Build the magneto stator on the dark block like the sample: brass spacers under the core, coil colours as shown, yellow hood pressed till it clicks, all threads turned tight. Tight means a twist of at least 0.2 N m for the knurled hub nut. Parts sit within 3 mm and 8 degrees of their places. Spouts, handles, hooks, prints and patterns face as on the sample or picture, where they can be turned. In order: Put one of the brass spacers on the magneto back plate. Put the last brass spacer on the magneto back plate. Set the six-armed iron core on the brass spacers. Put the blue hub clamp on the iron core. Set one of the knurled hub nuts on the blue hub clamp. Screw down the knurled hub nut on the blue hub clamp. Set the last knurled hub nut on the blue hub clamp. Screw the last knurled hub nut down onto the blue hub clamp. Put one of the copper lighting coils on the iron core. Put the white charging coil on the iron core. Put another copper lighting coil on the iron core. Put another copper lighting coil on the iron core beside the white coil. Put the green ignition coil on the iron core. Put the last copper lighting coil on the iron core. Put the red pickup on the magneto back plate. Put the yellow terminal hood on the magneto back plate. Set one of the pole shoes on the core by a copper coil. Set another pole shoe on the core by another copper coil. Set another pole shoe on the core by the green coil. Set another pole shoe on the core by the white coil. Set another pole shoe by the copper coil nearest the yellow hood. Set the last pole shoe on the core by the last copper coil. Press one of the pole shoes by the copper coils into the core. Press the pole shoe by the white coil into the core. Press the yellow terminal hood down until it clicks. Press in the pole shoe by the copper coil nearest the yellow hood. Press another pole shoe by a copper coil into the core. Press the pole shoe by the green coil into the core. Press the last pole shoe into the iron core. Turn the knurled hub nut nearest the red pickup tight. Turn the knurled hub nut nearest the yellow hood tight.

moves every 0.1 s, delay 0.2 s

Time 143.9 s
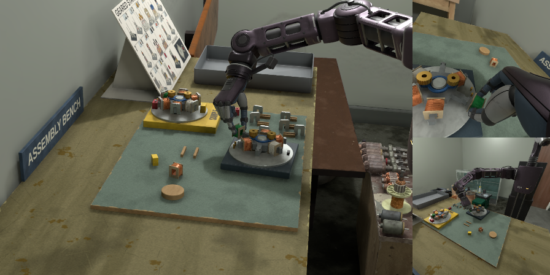C525 R523669613524594476429500429010t514523604i514554606m506538553r492536547l482535543e588607626

hold
hold
hold
R501499499501500501500
R501498499501501502500
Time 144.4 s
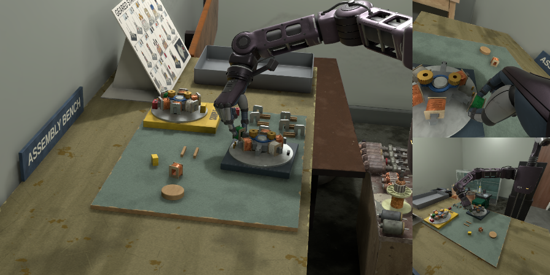C525 R524669613524594476429500429010t514523604i514554606m506538553r492536547l482535543e588607626

R502498498
hold
R502499497
R502500497
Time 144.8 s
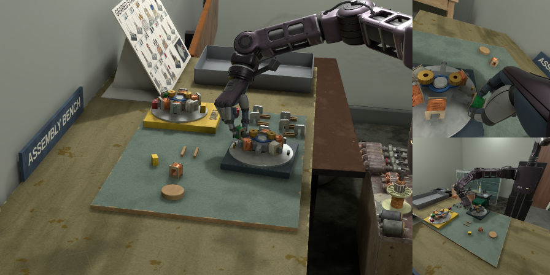C525 R524669613522595477428500430010t514523604i514554606m506538553r492536547l482535543e590607626

R503500496
R504499495
R505499494
R505499495
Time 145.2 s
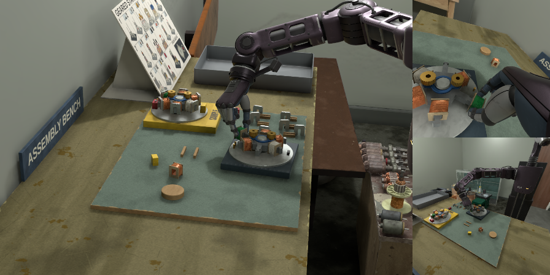C525 R525669612523595477429500430010t514523604i514554606m506538553r492536547l482535543e591607627

R504499495
R504499495
R504499494
R505499495
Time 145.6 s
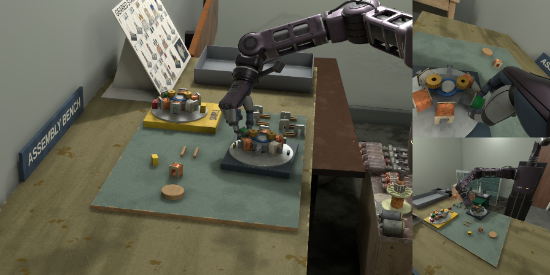C525 R527669610523595477429500430010t514523604i514554606m506538553r492536547l482535543e593606628

R505499495
R505499495
R504499494
R504499494
